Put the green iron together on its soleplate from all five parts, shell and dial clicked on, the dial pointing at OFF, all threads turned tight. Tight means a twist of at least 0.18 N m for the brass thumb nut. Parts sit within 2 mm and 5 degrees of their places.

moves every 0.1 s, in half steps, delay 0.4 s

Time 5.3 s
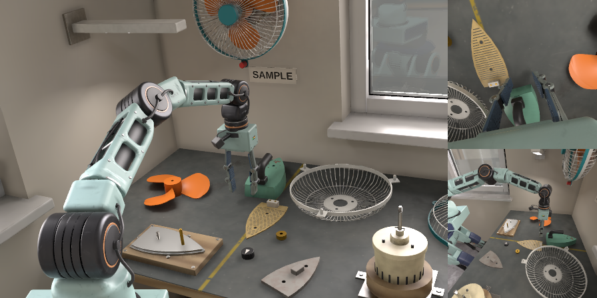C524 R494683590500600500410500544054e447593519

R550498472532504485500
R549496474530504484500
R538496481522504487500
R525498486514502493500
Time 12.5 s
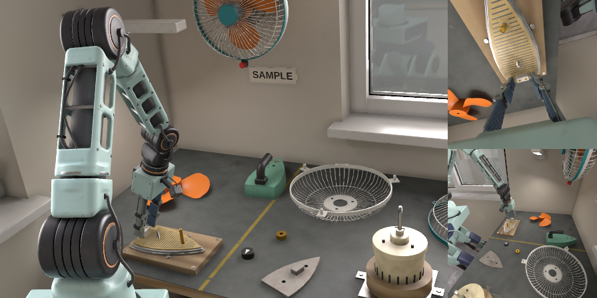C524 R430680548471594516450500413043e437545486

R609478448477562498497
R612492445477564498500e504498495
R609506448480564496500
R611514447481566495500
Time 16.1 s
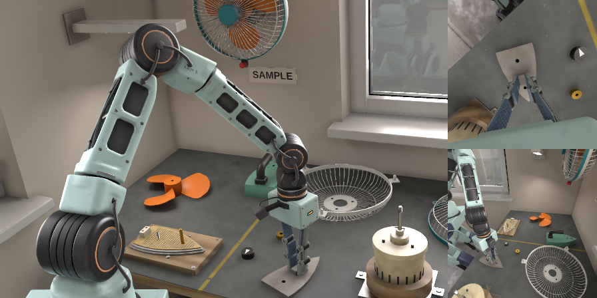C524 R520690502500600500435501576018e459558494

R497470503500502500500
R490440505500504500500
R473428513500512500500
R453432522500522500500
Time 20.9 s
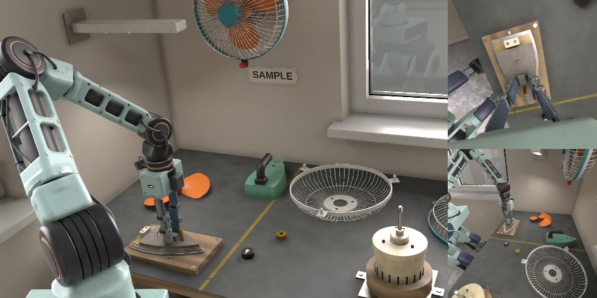C524 R447682538500600501548499588028e395557492

R542438502498452499505
R561458503498432499500
R577482502498416499509
R585496503500408500500
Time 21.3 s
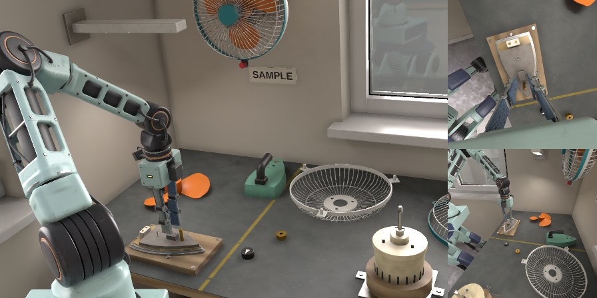C524 R448673538500600501545499589028e395553488

R587508502500404500503e575498523
R587518502500404500500e573506527
R587526504500402500503e575512527
R587530504500402500500e577516524
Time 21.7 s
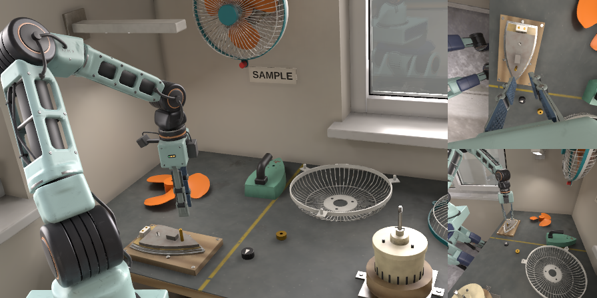C524 R458664538500600500508500600035e406548486

R587532504503404499504e577518522
R587534502503404499500
R587536502501402498500
R585536503500402500500
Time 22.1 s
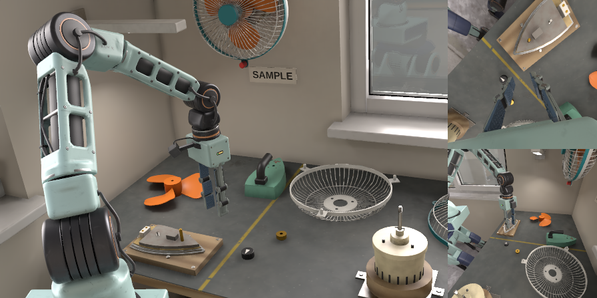C524 R477666539500600500441500581043e423549491

R581536502500408500500
R575534501503418499500
R555528502503436499500
R536522501501458498500
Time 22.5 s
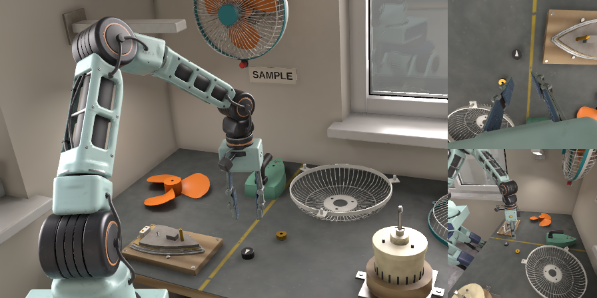C524 R498675540500600500401500512048e441554496

R519516501501478498500
hold
R502500501500498500500
hold
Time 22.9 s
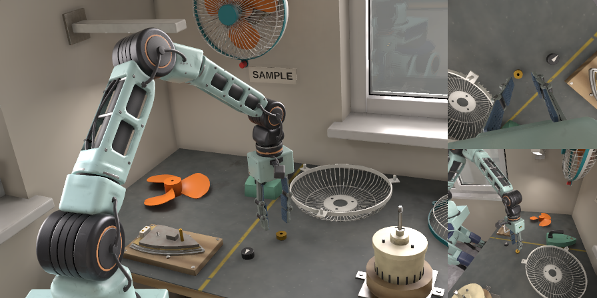C524 R512681540500600500410500457048e457560497

hold
hold
R497510501
R497520501
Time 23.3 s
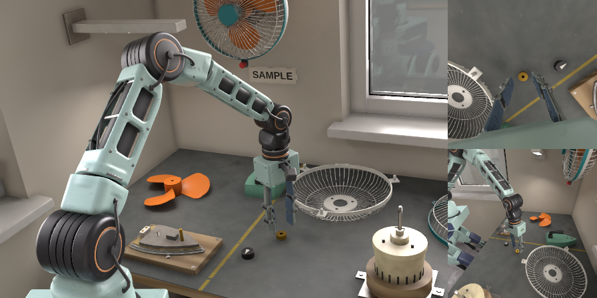C524 R516684540500600500417500444048e459562497

R497528501
R497528501e500514511
R497522501e498512510
R500512500
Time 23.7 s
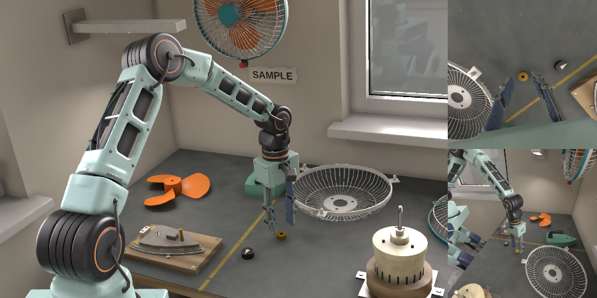C524 R515685540500600499417500444048e459562498

hold
hold
R499500502500500500469
hold
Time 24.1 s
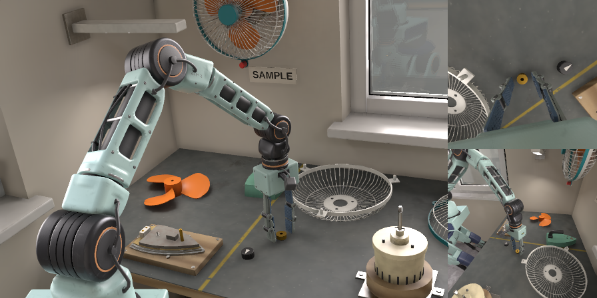C524 R515690540500600499417500444048e460565500

hold
hold
hold
hold
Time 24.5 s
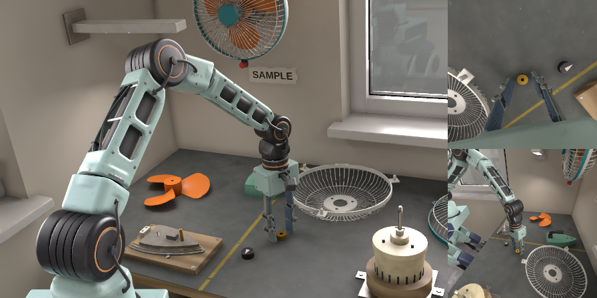C524 R515691541500600499417500444043e460565500

hold
R500500500500500500490
hold
hold
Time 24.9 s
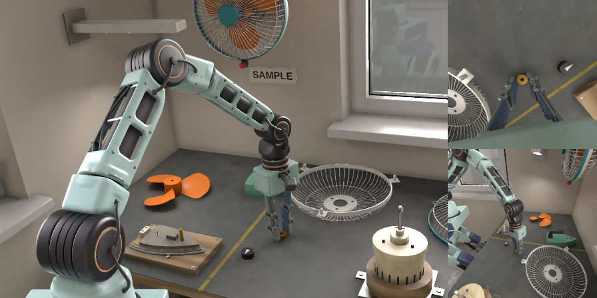C524 R515691541500600499417500444025e460565500

hold
hold
R492468499500494500500
R483438500500486500500
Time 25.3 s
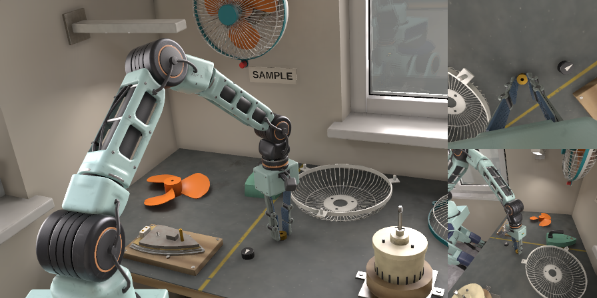C524 R515691541500600499417500444025e460565500

R461430500501470498500
R439444502500452500500
R417450504500432500500
R402456502499420502500
R393460503497414501500e455456461
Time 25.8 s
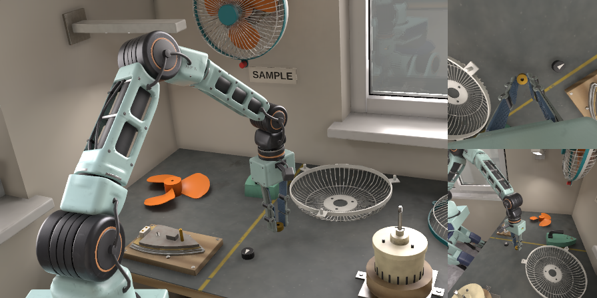C524 R513682540501600500421501438025e458561497

R393466505498414499500e456462463
R391472504500412500500e463466464
R396478502499414502500
R393484503497412501500
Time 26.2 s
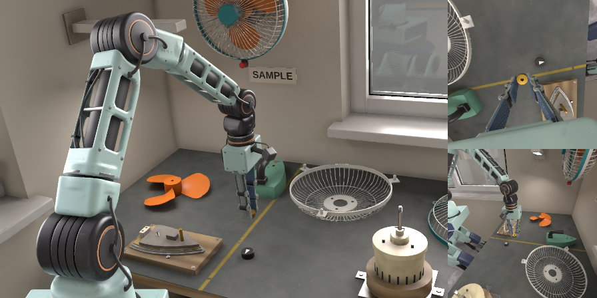C524 R494672541501600501463501407025e450549488

R393490505498412499500
R395500504499414502500
R395510504499416502500
R406526504499424502500
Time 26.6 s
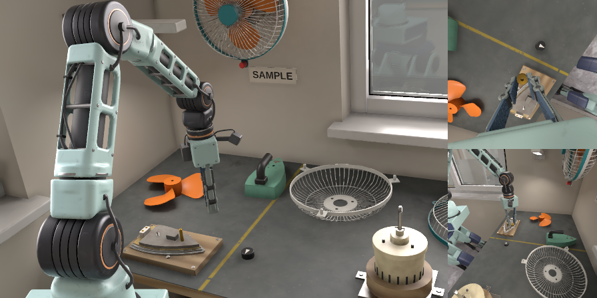C524 R471666542501600500528500404025e441542480

R419536503500434500500
R444540501500454500500
R465536501499472502500
R482522502499486502500
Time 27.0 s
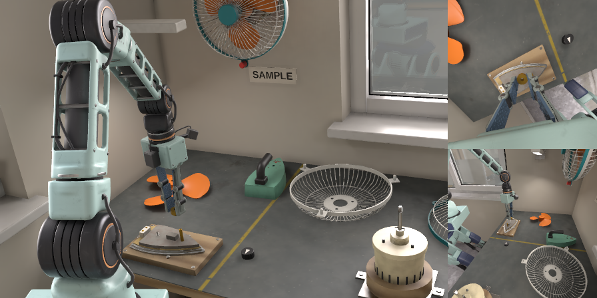C524 R448667543501600500580499440025e437539477

R496508500
hold
hold
hold
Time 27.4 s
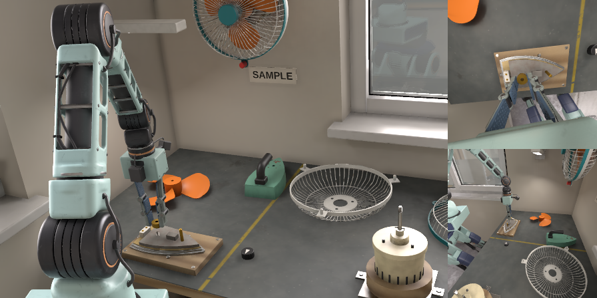C524 R437674543501600500594499467025e435542482

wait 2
R499504502
R499510502
R500516500
R500518500
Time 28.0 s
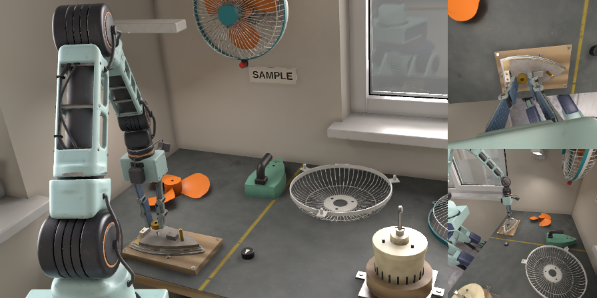C524 R437675543501600500595499468025e435542482

R500514500
R500508500500506500504
R500506500503530499500
R500502500502560501500e474500500
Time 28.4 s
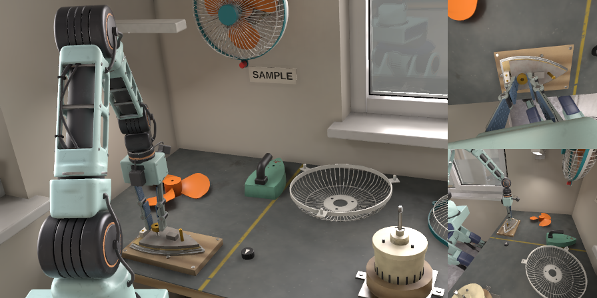C524 R436678543501600500595499468025e435543484

R499502502500590500500
R499502502500608500500
R499502502500616500500
R499502502500616500500
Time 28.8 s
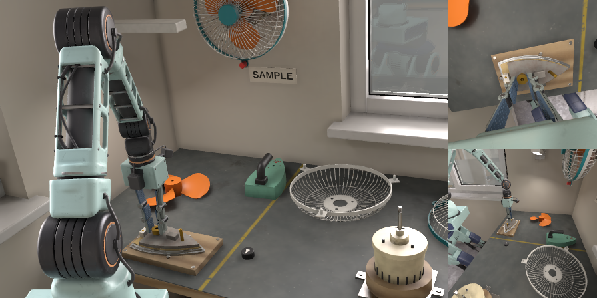C524 R436679543501600500591499459025e434544485

R499502502502616501500
R499502502500618500500e459506505
R501502503500618500500
R501502503501614498500
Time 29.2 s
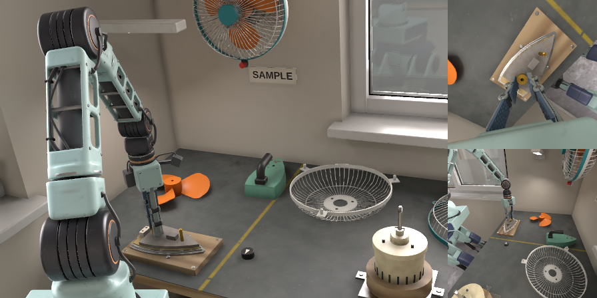C524 R436679543501600500530500404025e428544485

R501502503501616498500
R501502503500616500500
R501502503502616501500e457512505
R502502501501616498500
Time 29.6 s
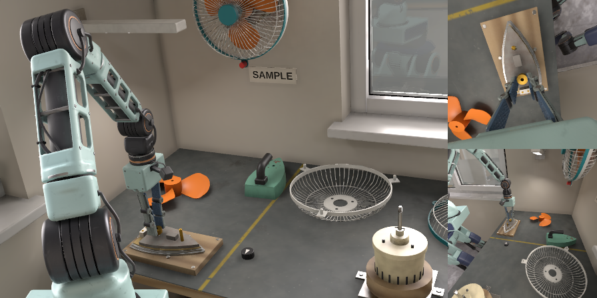C524 R436679544500600500446500416025e420545486

R502502501501616498500
R502502501500616500500
R500502500500616500500
R500502500501616498500e453520505
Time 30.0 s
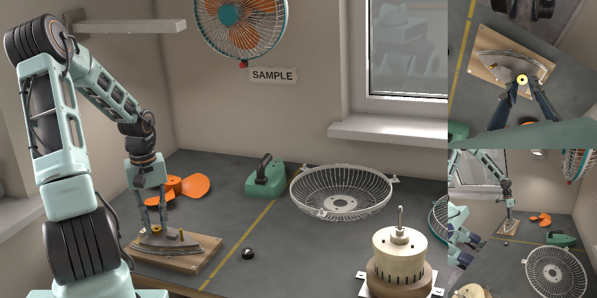C524 R437679544500600500401500487025e412547487

R500502500501616498500
R500502500500616500500
R500502500500614500500e455528506
R500502500501614498500
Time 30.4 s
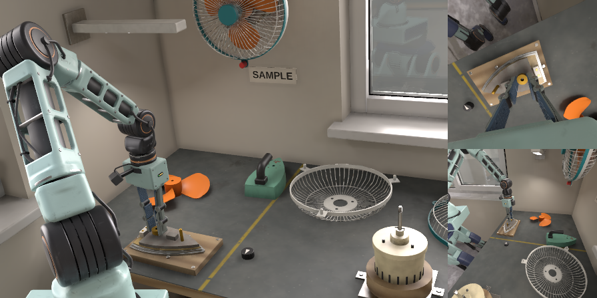C524 R437679544500600500426500567025e404550488

R498502499501616498500
R498502499500616500500e455534506
R498502499500616500500
R498502499500616500500
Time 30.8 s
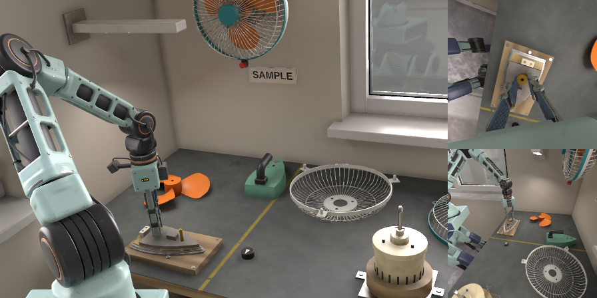C524 R437679544500600500503500600025e394555489

R498502499500614500500
R497502501500618500500e459542505
R497502501500616500500
R497502501498612499500
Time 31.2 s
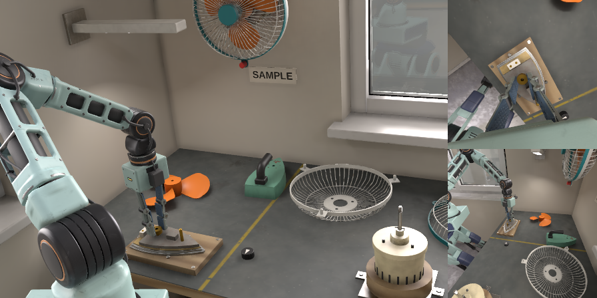C524 R437679544501600500578499563025e385562490

R497502501500596500500
R497502501500578500500e480528503
R497502501500546500500
hold
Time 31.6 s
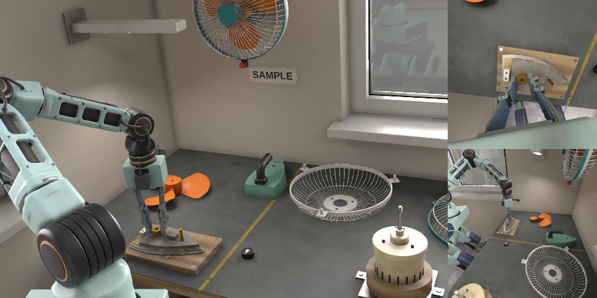C524 R437679544501600501600499490025e377570491

hold
hold
R497502501500500500510
R497502501500500500508
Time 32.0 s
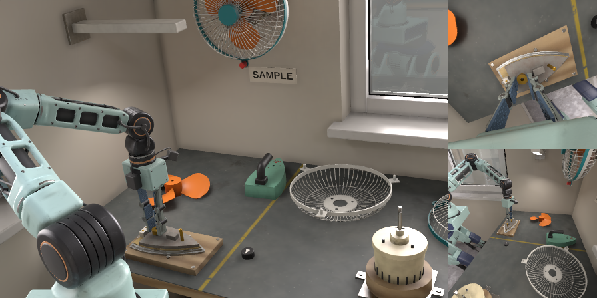C524 R437679544501600501578500437025e374575492

hold
hold
R503498499500482500500
R504496500500450500500
R504494501500420500500
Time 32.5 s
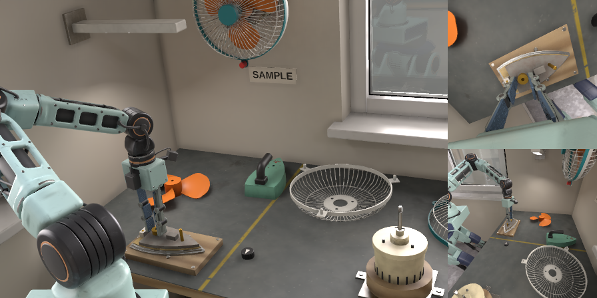C524 R437679544501600501578500437030e373576492

R502494501500400500500e523468496
R500496500500388500500
R500500500500384500500
R502500501500382500500
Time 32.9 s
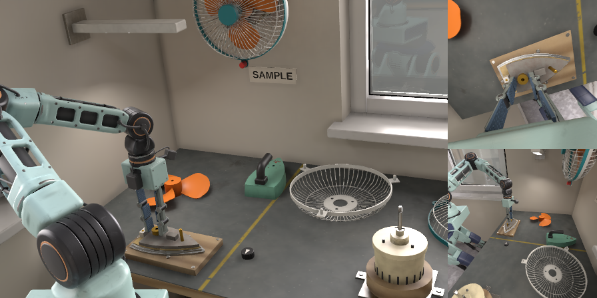C524 R437679544501600501587500451033e375574492

R500500500500384500500e535468494
R500500500500382500500
R500500500500382500500
R500498500500384500500
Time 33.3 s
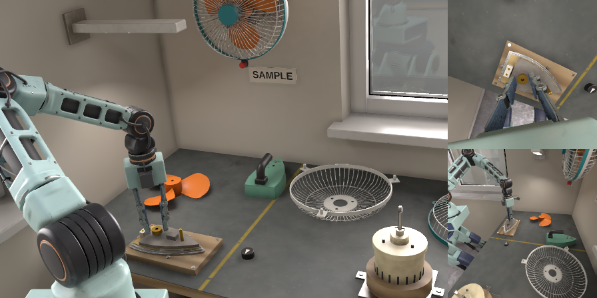C524 R437678544501600500596499529033e381566491

R500500500500382500500e539472494
R501500498500384500500
R501500498500384500500
R500498500500384500500
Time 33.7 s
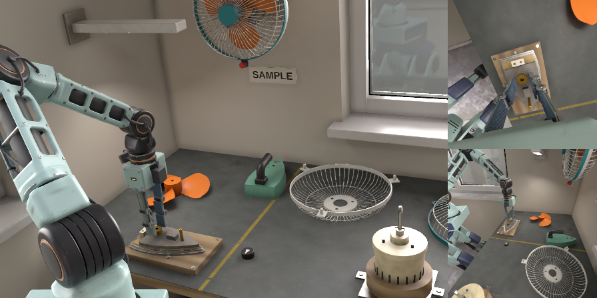C524 R437679544501600500540499592033e389558489

R499500502500384500500
R500500500500384500500e536484497
R500500500500382500500
R498500499498386499500
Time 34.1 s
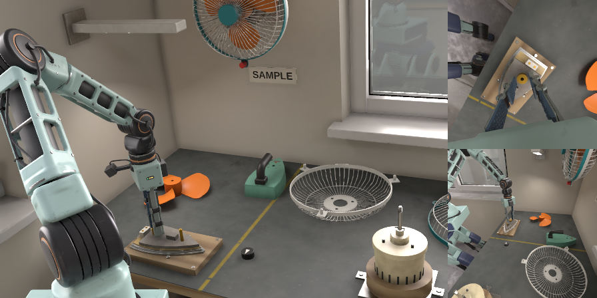C524 R437679544501600500464500593033e399552488

R500500500498384499500
R500500500500382500500
R502500501500384500500
R500498500500384500500
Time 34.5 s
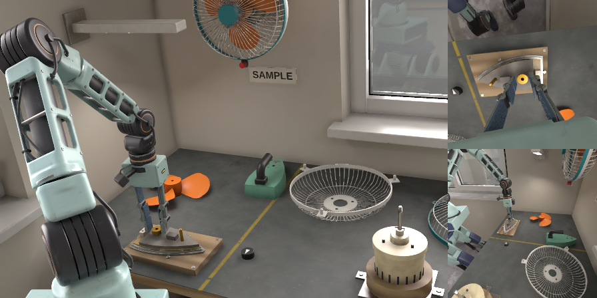C524 R437679544501600500403500523033e407548487

R500500500500384500500e531494497
R500500500500382500500
R500500500498384499500
R501500498498384499500
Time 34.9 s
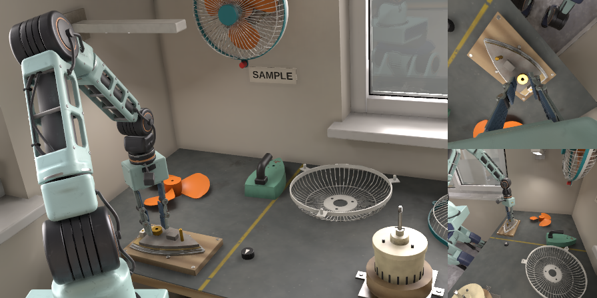C524 R437679544501600500420501440033e416545486

R500500500500384500500
R500500500500386500500
R500502500500386500500e529500498
R500504500500394500500
